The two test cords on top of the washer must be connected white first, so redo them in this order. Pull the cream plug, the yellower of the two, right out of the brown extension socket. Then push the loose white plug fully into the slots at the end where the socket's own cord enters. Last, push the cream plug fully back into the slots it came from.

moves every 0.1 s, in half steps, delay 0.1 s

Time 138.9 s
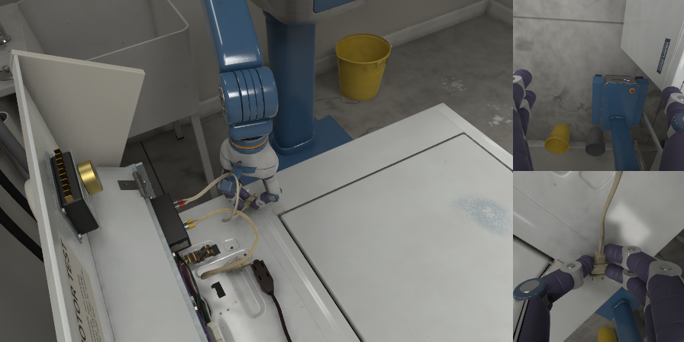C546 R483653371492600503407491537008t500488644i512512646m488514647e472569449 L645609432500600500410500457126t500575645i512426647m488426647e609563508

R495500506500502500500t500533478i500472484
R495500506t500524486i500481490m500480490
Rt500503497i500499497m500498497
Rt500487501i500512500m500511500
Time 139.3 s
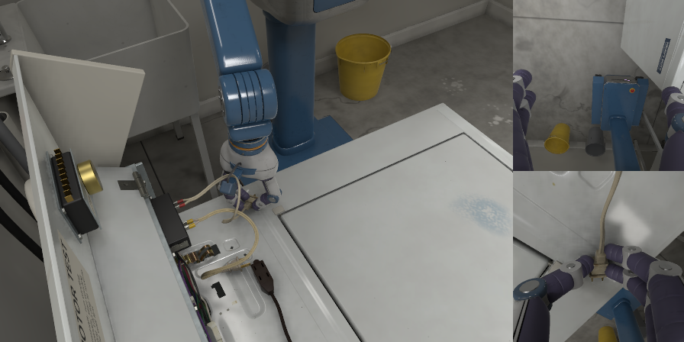C546 R483653371492600504408491537009t500488644i512513646m488514646e472570449 L645609432500600500410500457126t500575645i512426647m488426647e609563508

Rt500484501i500514500m500512500
Rt500484502i500513501m500513501
Rt500493501i500506501m500506501
Rt500499500i500501500m500501500
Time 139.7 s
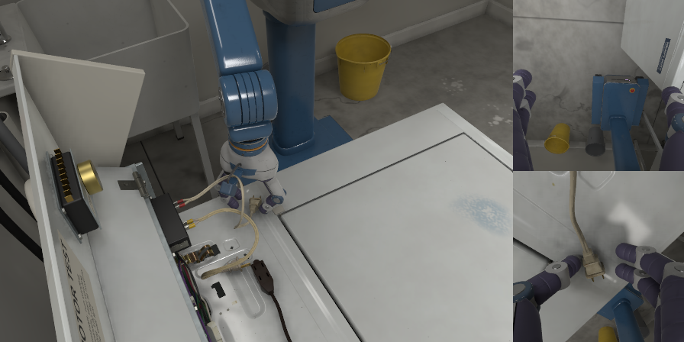C546 R483654371492600503408491537038t500472645i512526646m488526646e472570449 L645609432500600500410500457126t500575645i512426647m488426647e609563508

Rm500499500
Ri500499500
Rt500501500
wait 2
R497492502494504505500t500501500i500498500m500498500
R496486495486510511500t500506499i500495499m500495499
R497480490476516518500t500501500i500499500m500499500
R498478484469520526500i500501500m500501500
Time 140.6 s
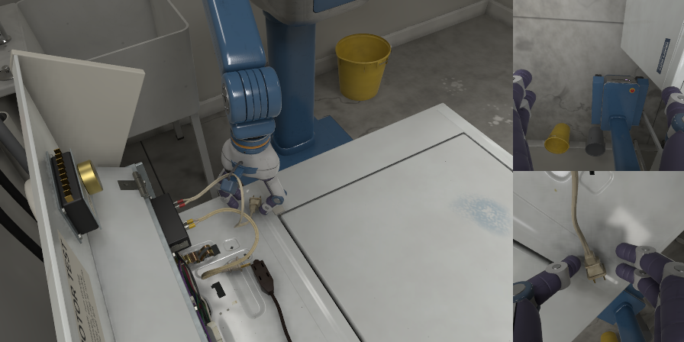C546 R483653369489599499409490540033t500474645i512524646m488525646e472568450 L645609432500600500410500457126t500575645i512426647m488426647e609563508

R498478477466524531500
R498482474464526532500
R498488471463526530500
R496494471464524529500
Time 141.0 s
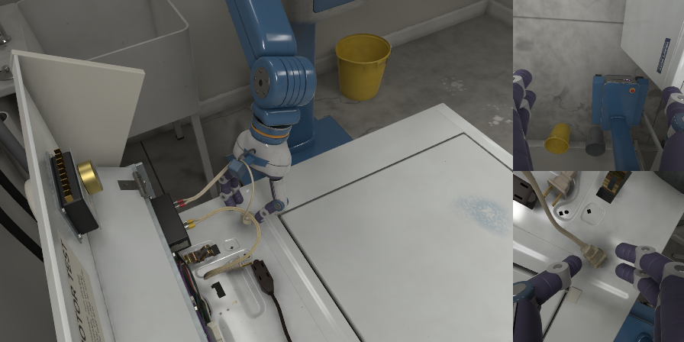C546 R483649363467592480420484558034t500474645i512525646m488525646e479565452 L645609432500600500410500457126t500575645i512426647m488426647e609563508

R490498467472520523500
R486502465480516517500
R481504462489510508500
R477508460495504504500
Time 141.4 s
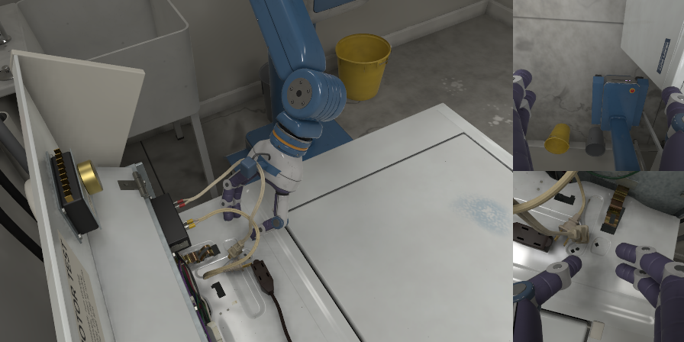C546 R482648355449580469432484572034t500474645i512525646m488525646e488570449 L646609432500600500410500457126t500575645i512426647m488426647e609563508

R476508461498502501500
R477512472501500502500
R481514484503500500500
R484508495
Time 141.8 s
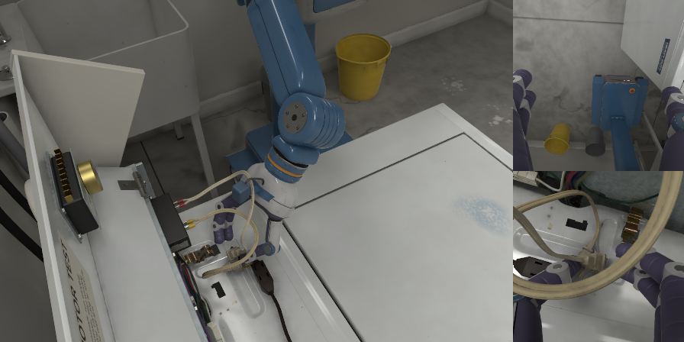C546 R478650345447579469434484573034t500474645i512525646m488525646e489581443 L645609432501600500410500457126t500575645i512426647m488426647e609563508

R488504507
Rt500499501
hold
Rt500499501
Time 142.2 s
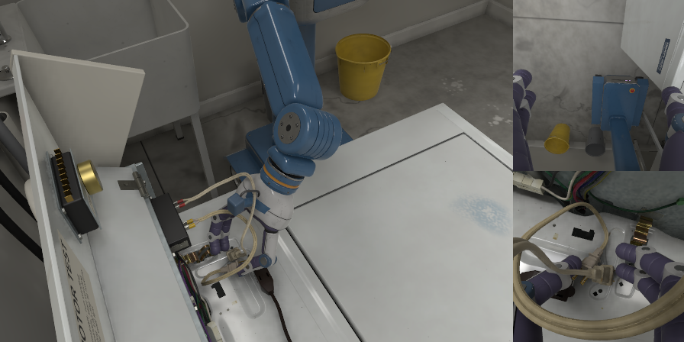C546 R477651342447579470434484573034t500474645i512525646m488525646e490587441 L646609432500600500410500457126t500575645i512426647m488426647e609563508

hold
hold
Rt500500499
hold
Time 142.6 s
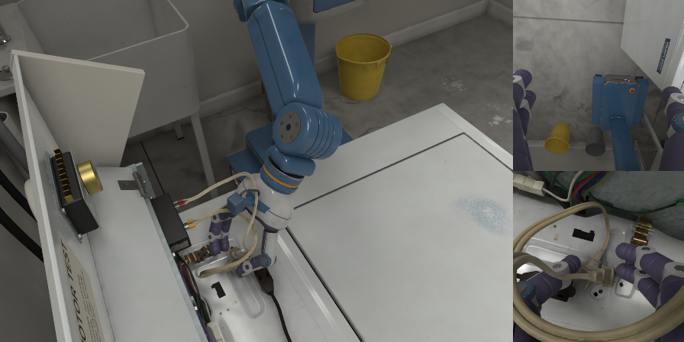C546 R477651342447579469434484573035t500473646i512525646m488525646e490587441 L645609432500600500410500457126t500575645i512426647m488426647e609563508

R493504520501498502500t500497499i500503500m500503500
R494502519501492502500t500497500
R495496516501482502500
R494488515500470503500
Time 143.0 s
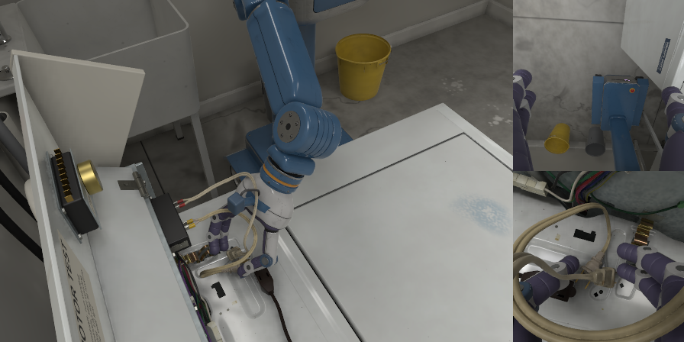C546 R477651341448579468432484571039t500471645i512527646m488527646e489585442 L646609432500600500410500457126t500575645i512426647m488426647e609563508

R494486515498460501500
R495484514498454501500
R495484514501452502500
R495488514502450503500
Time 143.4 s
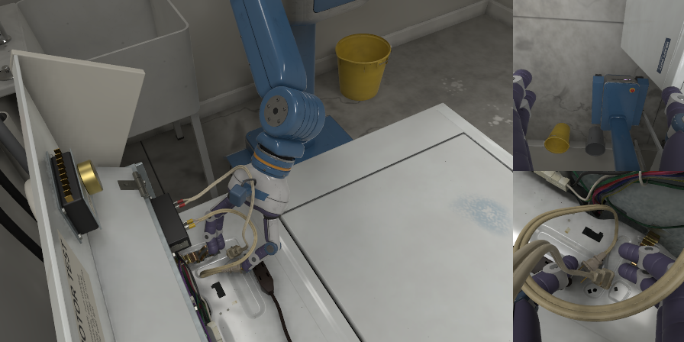C546 R477649342456578456417484554041t500470645i512528646m488528646e482573447 L645609432500600500410500457126t500575645i512426647m488426647e609563508

R495492514502450503500
R495500514502450506500
R494504515503450508500
R494510515504450509500
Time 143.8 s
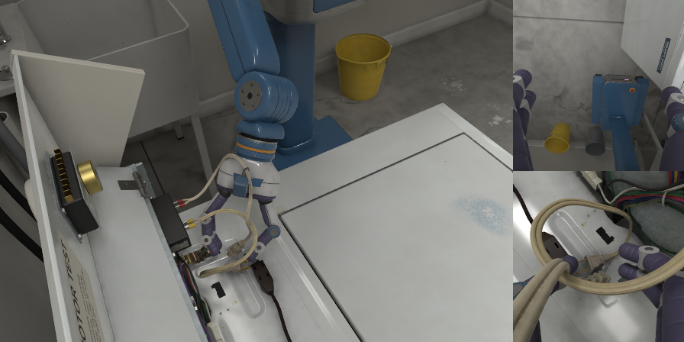C546 R478647343475578443403480516041t500470645i512528646m488528646e472566451 L645609432500600500410500457126t500575645i512426647m488426647e609563508

R494512515506454511500
R494512515507456510500
R494510515506460508500
R495508514504470505500
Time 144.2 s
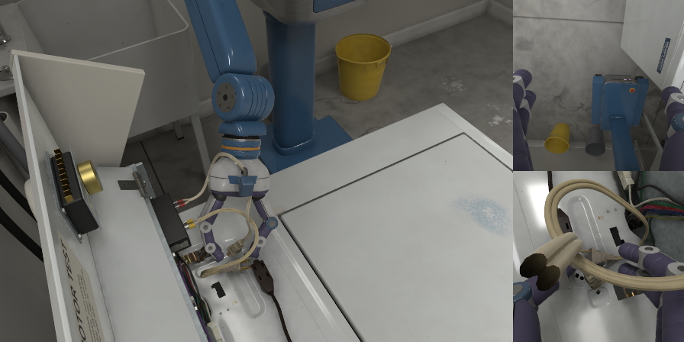C546 R478650344490579440405474481041t500470645i512528646m488528646e463566453 L645609432500600500410500457126t500575645i512426647m488426647e609563508

R495506514502480503500
hold
hold
R494500515
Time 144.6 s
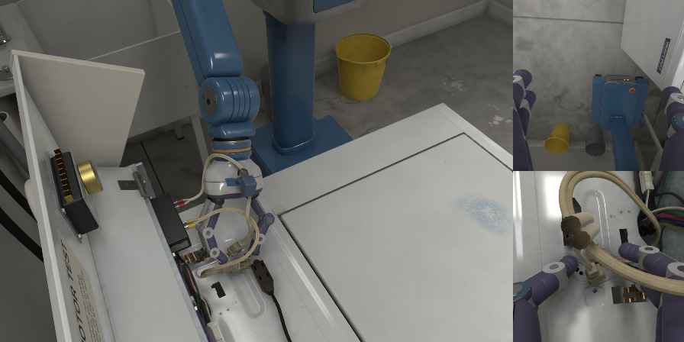C546 R479651345497580440411471465041t500470645i512528646m488528646e459567454 L645609432500600500410500457126t500575645i512426647m488426647e609563508

R493500520
R492500526
R492502529
R492502526
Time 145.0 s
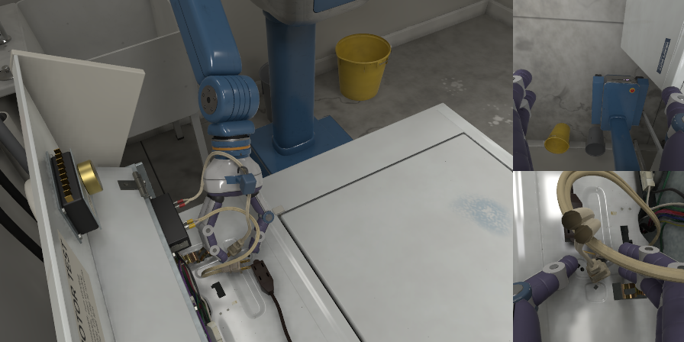C546 R478651346497580441410472466041t500470645i512528646m488528646e458566455 L645609432500600500410500457126t500575645i512426647m488426647e609563508

R494500522
R495500516
hold
R494500512
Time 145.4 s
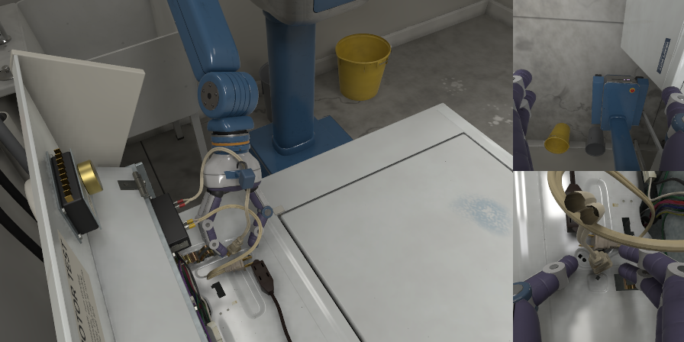C546 R478652349497580441410472466041t500470645i512528646m488528646e456565456 L645609432500600500410500457126t500575645i512426647m488426647e609563508

Rt500505500i500495500m500495500
hold
Rt500505500i500495500
Rt500505500i500495500m500496500
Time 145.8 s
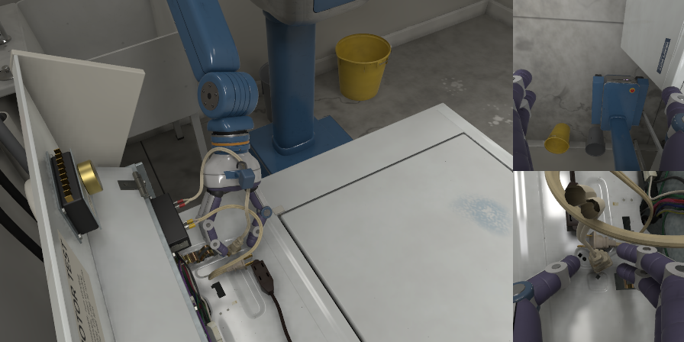C546 R478652349497580441410472466034t500474645i512525646m488525646e455565456 L645609432500600500410500457126t500575645i512426647m488426647e609563508

Rt500505500i500495500m500496500
Rt500505500i500495500m500496500
Rt500504500i500495500m500496500
Rt500504500i500495500m500496500
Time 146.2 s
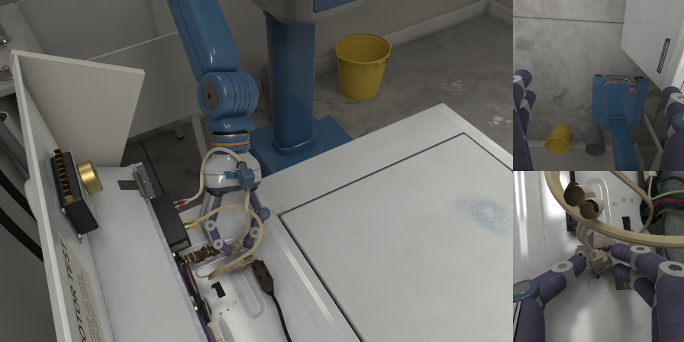C546 R478652349497580441410472466024t500479645i512519646m488521646e455565456 L645609432500600500410500457126t500575645i512426647m488426647e609563508

Rt500504500i500495500m500496500
Rt500504500i500495500m500496500
Rt500504500i500495500m500496500
Rt500499500i500500499m500495500
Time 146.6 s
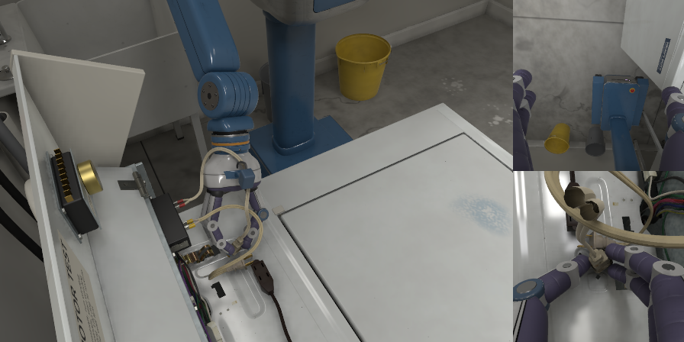C546 R478652349497580441410472466015t500484645i512515647m488516646e455565456 L645609432500600500410500457126t500575645i512426647m488426647e609563508

Rt500501500i500498500m500499500
Rt500506498i500495498m500497499
Rt500511496i500492498m500495498
Ri500492497
